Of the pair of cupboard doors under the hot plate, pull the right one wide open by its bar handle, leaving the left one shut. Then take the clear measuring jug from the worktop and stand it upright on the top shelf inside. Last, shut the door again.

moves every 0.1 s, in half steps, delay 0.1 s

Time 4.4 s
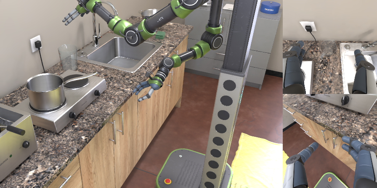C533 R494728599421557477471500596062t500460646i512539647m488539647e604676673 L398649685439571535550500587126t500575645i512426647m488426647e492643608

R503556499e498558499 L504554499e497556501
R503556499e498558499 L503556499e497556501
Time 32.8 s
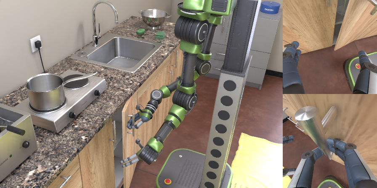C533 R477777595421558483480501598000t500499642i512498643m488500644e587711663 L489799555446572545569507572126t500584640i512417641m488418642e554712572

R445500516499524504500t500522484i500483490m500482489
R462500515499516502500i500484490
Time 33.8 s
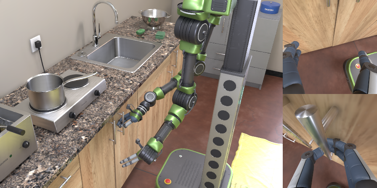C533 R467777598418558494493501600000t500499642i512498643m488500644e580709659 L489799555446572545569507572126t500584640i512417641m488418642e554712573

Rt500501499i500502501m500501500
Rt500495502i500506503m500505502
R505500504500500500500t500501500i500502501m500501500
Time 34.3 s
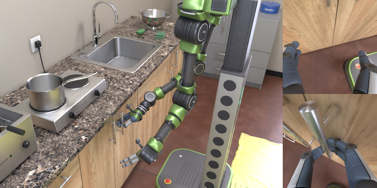C533 R467777598418558494493501600000t500497642i512500643m488501644e580709659 L489799555446572545569507572126t500584640i512417641m488418642e554712573

R496500507t500524483i500483489m500481488
R496500507500504500500t500523485i500484491m500483490
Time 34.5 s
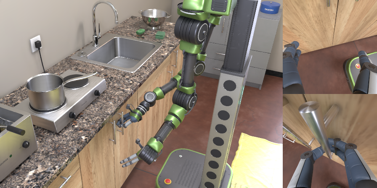C533 R467777598418558495494500600000t500499641i512498642m488499643e579709658 L489799555446571545569507572126t500584640i512417641m488418642e554712573

R500500508
Rt500519487i500487492m500486491
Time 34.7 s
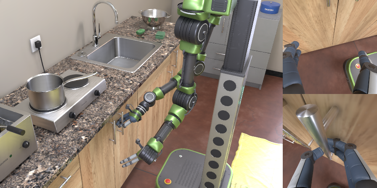C533 R466777599418558496495500600000t500500641i512498642m488499643e579708658 L489799555446572545569507572126t500584640i512417641m488418642e554712573

Rt500520486i500486492m500485491
Rt500522485i500485491m500484490
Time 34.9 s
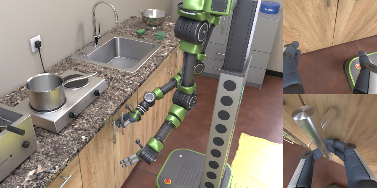C533 R466777599418558496496500600000t500499641i512497642m488499643e578708658 L489799555446572545569507572126t500584640i512417641m488418642e554712573

Rm500483490
hold
R505498504t500518488i500489493m500487492
R508498502500496500500t500501498i500505500m500503499
R512498502t500480504i500524504m500520503
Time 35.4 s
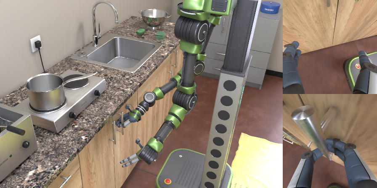C533 R466777599418558496496500600000t500499641i512498642m488500643e579708658 L489799555446572545569507572126t500584640i512417641m488418642e554712573

R515500500500494500500t500474504i500530504m500525503
R515500500t500470505i500532505m500524503
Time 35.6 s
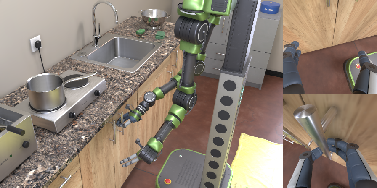C533 R467777598419558495494500600017t500480645i512510642m488518646e579709659 L489799555446571545569507572126t500584640i512417641m488418642e554712573

R510500501499496502500t500485502i500531504
R508498502499496502500t500495501i500529504
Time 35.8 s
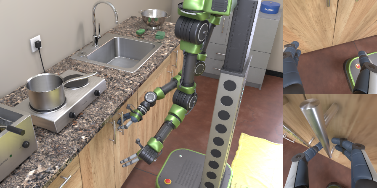C533 R468777598419558494493500600033t500470646i512516643m488525646e580709659 L489799555446571545569507572126t500584640i512417641m488418642e554712573

R506498502i500528503m500503500
R503498503500496500500t500501500i500527503
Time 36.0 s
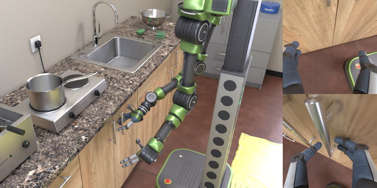C533 R469777598418557494492500600038t500470646i512522644m488527646e581709659 L489799555446571545569507572126t500584640i512417641m488418642e554712573

R503498503i500525503
R505498504500496500500i500524503
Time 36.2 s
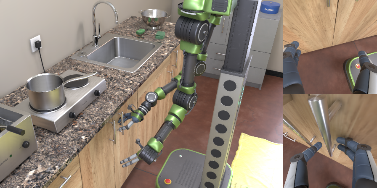C533 R469777597418557493491500600040t500471646i512526644m488528646e581709659 L489799555446571545569507572126t500584640i512417641m488418642e554712573

R505498504i500523503
R511494505500496500500i500522503
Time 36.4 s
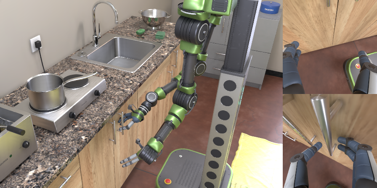C533 R470777597419557492491500600041t500471646i512530645m488528646e581709660 L489799555446571545569507572126t500584640i512417641m488418642e554712573

R523486507i500520503
R541472509i500518502
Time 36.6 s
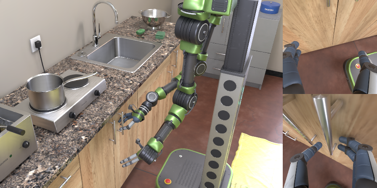C533 R472776597419558492490500599044t500471646i512536647m488528646e583710660 L489799555446571545569507572126t500584640i512417641m488418642e554712573

R564456511498498499500i500514502
R584442511i500507501
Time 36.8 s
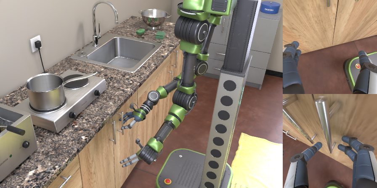C533 R474774598419558491490500599049t500471646i512545648m488528646e587711663 L489799555446572545569507572126t500584640i512417641m488418642e554712573

R601432512i500490499 L502498501
R605428514499498502500i500483498
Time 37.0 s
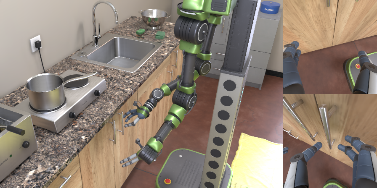C533 R484768599419558491489501599047t500471646i512541648m488528646e594712667 L489799555446572545569507572126t500584640i512417641m488418642e554712573

R596432513i500484498
R576446511
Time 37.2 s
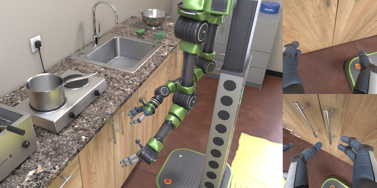C533 R491763600419558490489501599042t500471646i512531647m488528646e601712671 L489799555446571545569507572126t500584640i512417641m488418642e554712573

R548466507
R524482505
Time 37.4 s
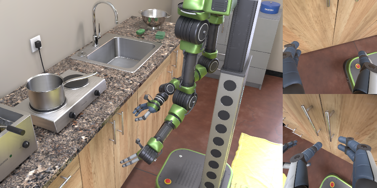C533 R494760600419557490488501599041t500471646i512529647m488528646e605712674 L489799555446571545569507572126t500584640i512417641m488418642e554712573

hold
hold
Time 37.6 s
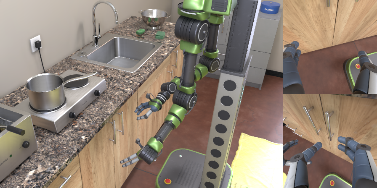C533 R495760600419557490489501599041t500471646i512529647m488528646e606712675 L489799555446572545569507572126t500584640i512417641m488418642e554712573

hold
hold
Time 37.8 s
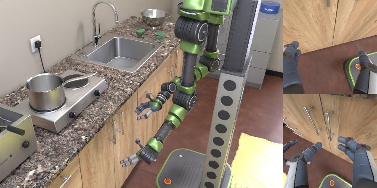C533 R495760600419557490489501599041t500471646i512529647m488528646e606712675 L489799555446572545569507572126t500584640i512417641m488418642e554712573

L502498501
hold
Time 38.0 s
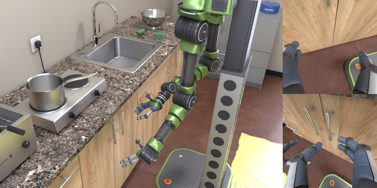C533 R495759600419557490489501599041t500471646i512529647m488528646e606712675 L489799555446572545569507572126t500584640i512417641m488418642e554712573

hold
hold
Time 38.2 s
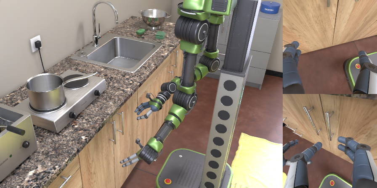C533 R495760600419557490489501599041t500471646i512529647m488528646e606712675 L489799555446572545569507572126t500584640i512417641m488418642e554712573

hold
hold
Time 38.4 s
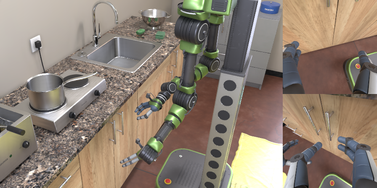C533 R495760600419557490489501599041t500471646i512529647m488528646e606712675 L489799555446572545569507572126t500584640i512417641m488418642e554712573

done
